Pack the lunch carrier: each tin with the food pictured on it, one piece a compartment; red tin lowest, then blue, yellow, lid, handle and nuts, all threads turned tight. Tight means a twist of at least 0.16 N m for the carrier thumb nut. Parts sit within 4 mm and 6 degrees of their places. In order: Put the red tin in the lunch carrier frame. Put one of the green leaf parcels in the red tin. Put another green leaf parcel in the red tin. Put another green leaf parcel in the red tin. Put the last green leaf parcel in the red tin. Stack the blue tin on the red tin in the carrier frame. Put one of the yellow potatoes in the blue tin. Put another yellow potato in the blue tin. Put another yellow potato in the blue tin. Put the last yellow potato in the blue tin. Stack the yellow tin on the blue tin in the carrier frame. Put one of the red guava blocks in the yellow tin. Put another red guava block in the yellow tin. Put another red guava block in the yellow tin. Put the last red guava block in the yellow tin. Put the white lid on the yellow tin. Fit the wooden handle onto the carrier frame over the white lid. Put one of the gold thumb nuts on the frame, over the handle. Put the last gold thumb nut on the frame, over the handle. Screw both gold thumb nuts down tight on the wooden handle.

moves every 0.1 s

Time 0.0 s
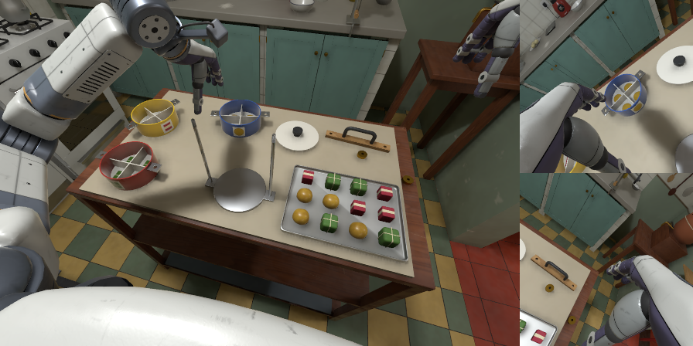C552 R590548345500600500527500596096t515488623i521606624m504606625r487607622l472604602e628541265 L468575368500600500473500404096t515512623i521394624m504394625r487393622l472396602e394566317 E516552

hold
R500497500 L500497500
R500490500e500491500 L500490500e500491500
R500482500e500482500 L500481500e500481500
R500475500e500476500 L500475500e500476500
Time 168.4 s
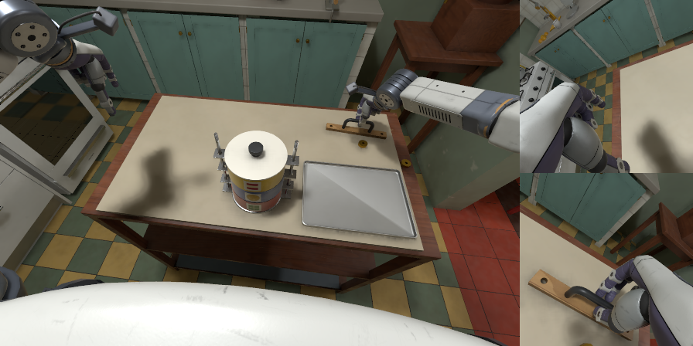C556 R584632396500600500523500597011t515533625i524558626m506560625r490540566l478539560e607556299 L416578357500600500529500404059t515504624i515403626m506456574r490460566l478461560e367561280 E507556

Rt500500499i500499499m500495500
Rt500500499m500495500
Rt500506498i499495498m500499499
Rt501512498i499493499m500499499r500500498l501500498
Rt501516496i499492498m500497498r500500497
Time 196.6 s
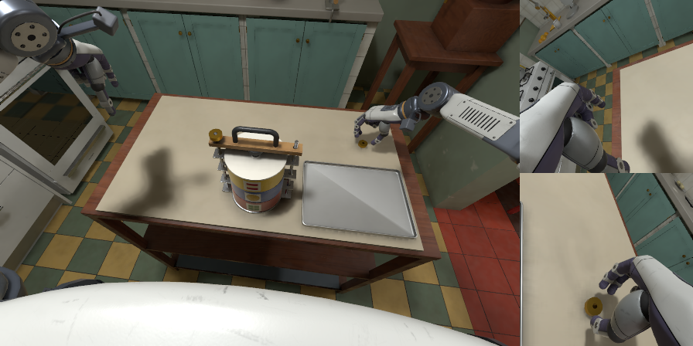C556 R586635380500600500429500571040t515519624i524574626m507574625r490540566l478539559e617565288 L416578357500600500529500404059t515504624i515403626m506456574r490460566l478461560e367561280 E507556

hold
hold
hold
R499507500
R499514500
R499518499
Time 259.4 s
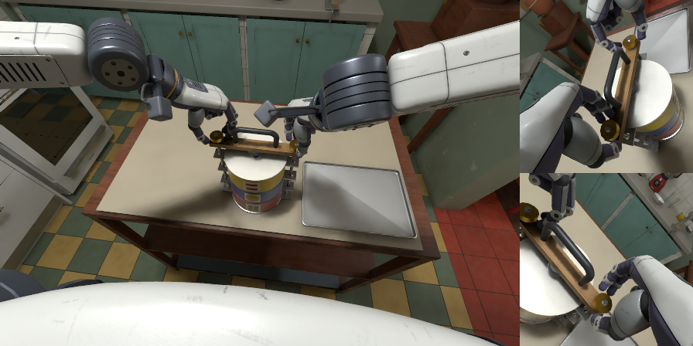C556 R518589331500600500477500597034t515522624i524571625m507572625r490540566l478539560e602513294 L474589338500600500413500450034t515478624i524429625m506429625r490460566l479461560e378526295 E507556

R499502501500492500500
R499501501t500505500i500496500m500495500 Lt500496500i500505500
Rt499500500i500496500m500495500 Lt500496500i500505500m500504500
Rt501500500i500496500m500495500 Li499500500m500499500
Ri500501500m500495500 Lt500499500i499501500m499500500
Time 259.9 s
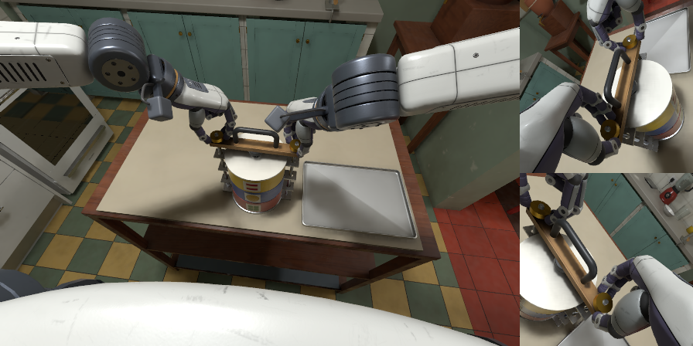C556 R518589332500600500470500595026t515525625i524566626m507564626r490540566l478539560e604515293 L474589338499600500413500450025t515473624i524434626m507433625r490460566l479461560e378526295 E507556

Rt501510498i499497499m499497498r500500499l500500499 Lt501487497i499507498m499505498r500500498l500499498
Rt502523493i499491497m499492496r500500497l501500498 Lt502476492i499513496m499511496r500500497l501500497
Rt503533488i498486495m499487493l501500497 Lt503471489i498516495m500514495l501500497
Ri498485495r500500497 Lr500500497l501499497
Ri498484495r500500497l501501497 Lt504471489i497517495m500513495r500500497l501500497
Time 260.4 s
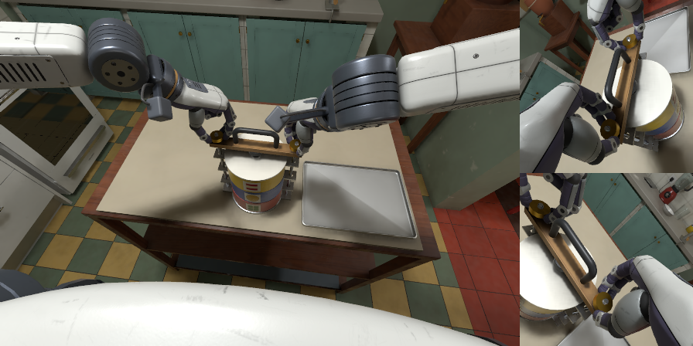C556 R518590331500600500470500595021t515528624i523566625m506563625r490540563l479539557e604515293 L474589338499600500413500450021t515471624i524435625m506435624r490460562l479460556e378526295 E507556

R499499501500503500500r500500497 Ll500500498
R499499501500509500500r500500497l501501498 Lr500500497l500500498
R499500501500517500500r500500497l500500498 Ll500500498
R498500500500523500500
R499499501500527500500m499487494r500501498l500500498e474489511 Li498516494r500499498l500499498
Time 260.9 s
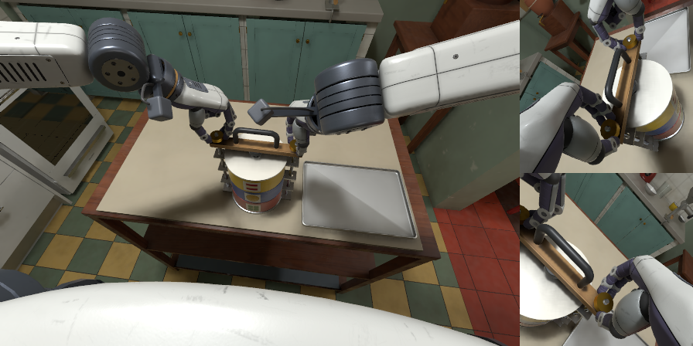C556 R518590331500600500490500600020t510528624i524563625m506564625r490540559l479540553e599514296 L474589338500600500413500450021t515471624i523435626m506435624r490460559l479461553e378526295 E507556

R499499501500528500500
R500499501500528500500t512530489i498489496m499485494r500501498l500501498
R500499501500528499500 Lt504471488r499499499l500499499
R501499501500527499500t517530488m499484493r499501499l500501499
R501500501500525499500
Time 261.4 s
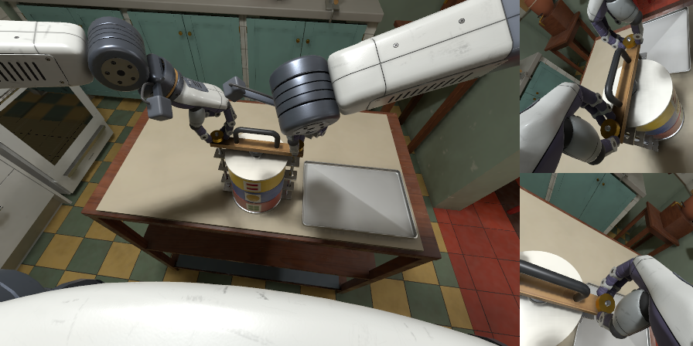C556 R517589332500600500540500592019t510529624i524560624m506566625r490541556l478541551e586510302 L474589338500600500413500450020t515470624i524435626m506435625r490458557l478459551e379526295 E507556

R502500500500519500500e483497505 Lr500499499l500499500
R503500500500512500500t509520494i499494498m499488495
R504500499t502504499i500499499m500496499
R504500499499501500500t500498500i500502500m500501500
R504500499499498500500t500496500i500504500m500503500
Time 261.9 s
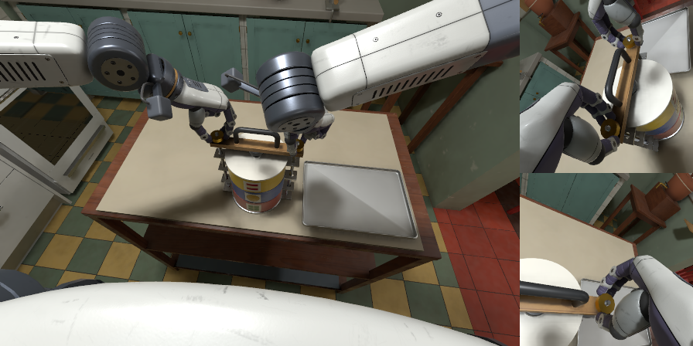C556 R518589332500600500552500585022t510527624i524561624m507567626r490542556l478541551e581510303 L474589338500600500413500450020t515470624i524435625m506435625r490458556l478458551e379526295 E507556

R503500499500494500500t500494500i500506501m500505500r500499501l500500501
R502500499500487500500t503495501i499507501r500500502l500500503
R501500499500478500500t504498501i499507501m500501500r500499506l500499503
R500500499500465500500i499503500r500500505l501498505e532504487
R500500500500458500500t503502500i500501500l501499504
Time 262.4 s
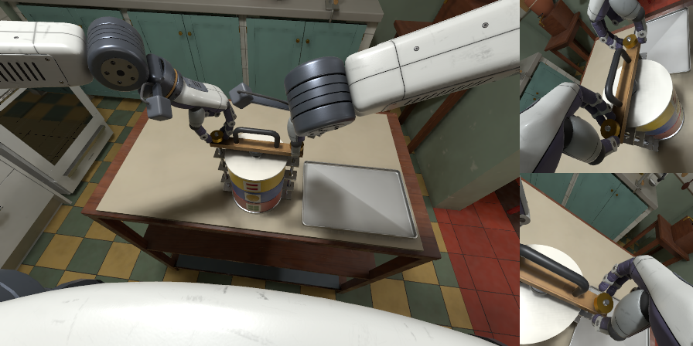C556 R518589331500600500516500599034t513522625i523570625m506571626r490541562l478539556e590511300 L474589338500600500413500450020t515471624i524435625m506435625r490458556l478458551e378526295 E507556

R501500500500460500500r500500502l500500503
R501500500500469500500t501506500i500496501m500494500r500500504l500500503
R500500500500483500500i500496500
Rt500505500i500495500m500494500
Rt500499500i500494500m500494500r500500501
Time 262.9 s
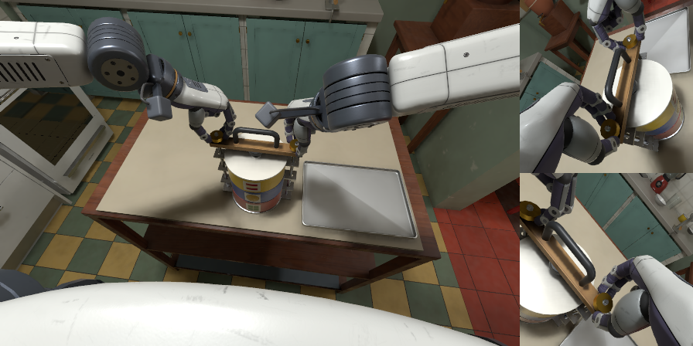C556 R518589331501600500480500598025t514526625i524566625m506565626r490541566l478539559e602515295 L474589338500600500413500450021t515471624i524435625m506435625r490458556l478458551e378526295 E507556

Rm500498499
Rm500499499
Rt501513497i500497498m500495497r500500499
Rt502525493i499492497m499490496r500500497l501500497
Rt503526492i498491496m499489496
Ri498489496r500500497
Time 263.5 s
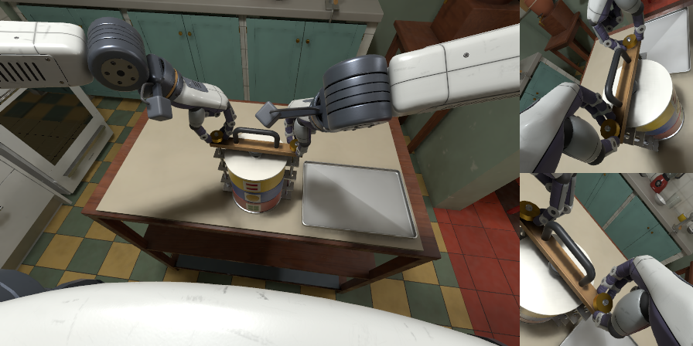C556 R518589331500600500480500598021t514527624i524564625m506563625r490540564l479539557e602515295 L474589338500600500413500450021t515471624i524435625m506435625r490458556l478458551e378526295 E507556

R500500500500501500500m500489496r500500497l501501498
R500500500500503500500t503524492l501501498e496497501
R500500500500508500500t503525492r500500497l500500498e492495503
R499500500500515500500i498488496m499488495r500500497l500500498
R499500500500520500500t504526491i498488496l500500498
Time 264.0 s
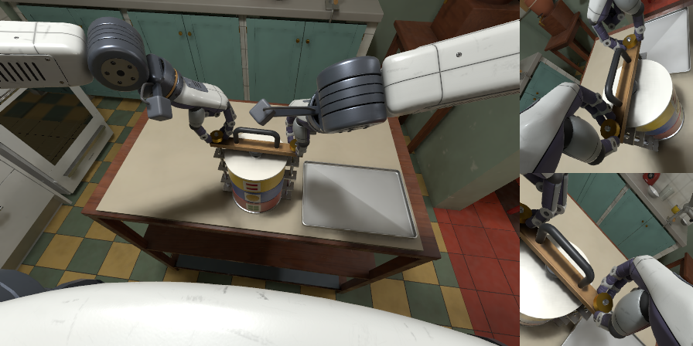C556 R518589331500600500491500600021t512527624i524563625m506563625r490540560l479540554e599513296 L474589338500600500413500450021t515471624i524435625m506435625r490458556l478458551e378526295 E507556

R500500500500523500500t507530489i498487496m499486494r500501497l500501498
R500499500500524500500t509532488i498487495m499485493l500501498e477492509
R500499501500524500500t511531488m499484493
R500499501500524500500t514531488r500501499l500501499
R501499500500525500500t517531488l500501499
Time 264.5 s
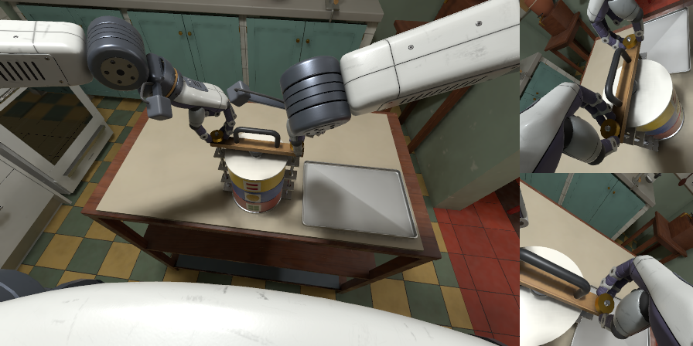C556 R517589332500600500530500595019t505528623i524560624m506564626r490541557l478541552e588511301 L474589338500600500413500450020t515471624i524435625m506435625r490458556l478458551e379526295 E507556

R501499500500523500500
R502500500500517499500t515531488i498490497m499481492r499501499e484496505
R503500500500510499500
Ri498492497m499479491
R503500499499503500500
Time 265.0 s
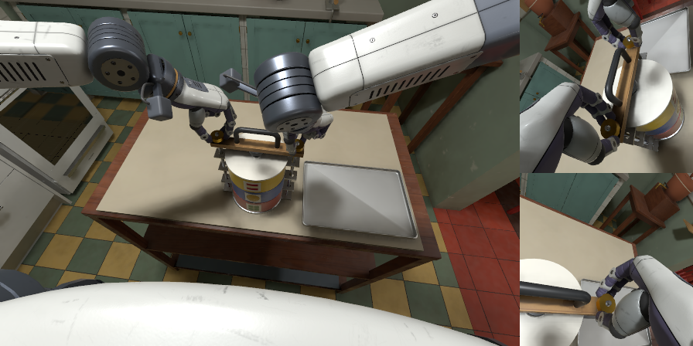C556 R517589332500600501552499585019t510529624i524558624m506566626r490542556l478542551e581510303 L474589338500600500413500450020t515470624i524435625m506435625r490458556l478458551e379526295 E507556

hold
Rt514531487m500479490
hold
hold
Rt515531488m497478490
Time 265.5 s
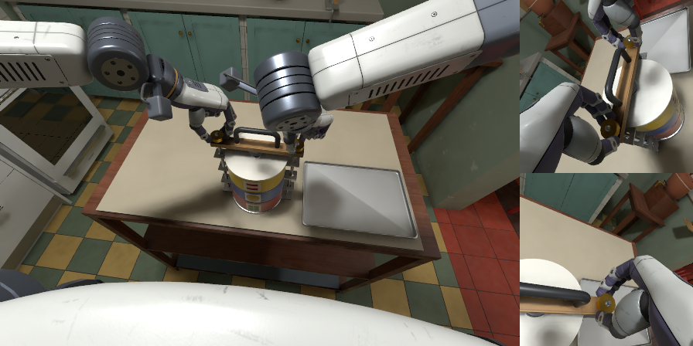C556 R517589332500600500553500585019t511529624i524559624m509566626r489542556l478542551e581510303 L474589338500600500413500450020t515470624i524435625m506435625r490458556l478458551e379526295 E507556

L501500499
Rt516531487i497491496
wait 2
Rt511521493i498494498m499485494
Rt503505499i500499500m500496499
Rt500499500i500501500m500501500
Rt500497500i500504500m500504500
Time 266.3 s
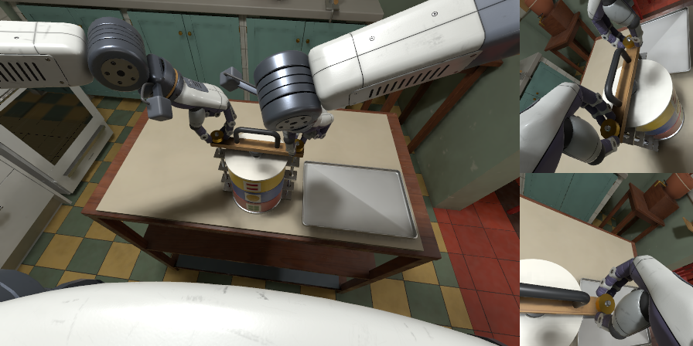C556 R517589332500600500553500584023t511526624i524560624m506568627r489542556l478542551e581510303 L474589338500600500413500450020t515470624i524435625m506435625r490458556l478458551e379526295 E507556

Rt501494500i500507500m500506500r500500501l500500501
R502500499500500500500t503492500i500512500m500508499r500500503l500498504
Rt503495500i499512501m500504499r500499503l500499503
R500500500t503498500i499507501m500501499r500498507l501498505
Rt502501500i500501500l500500503
